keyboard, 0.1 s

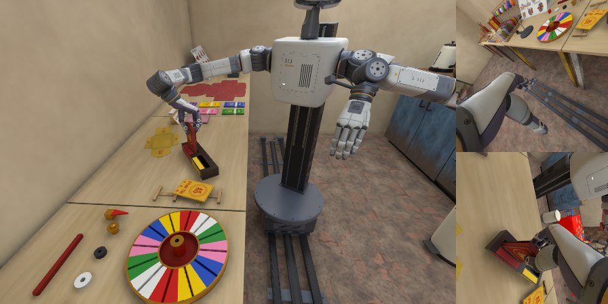R -172 407 810, 6 93 -35, 85 14 51, 11, tips 16 32 124, 21 59 125, 5 58 124, -12 56 121, -28 56 110. L 335 354 574, -1 100 0, 58 0 82, 96, tips 15 12 123, 21 -104 125, 4 -106 125, -12 -107 121, -28 -103 103. Base. Camera 525, -2 54 84, 100 4 0

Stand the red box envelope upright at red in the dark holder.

R> z4 thumb 0 -2 0 index 0 2 0 middle 0 3 0 ring 0 3 0 little 0 3 0
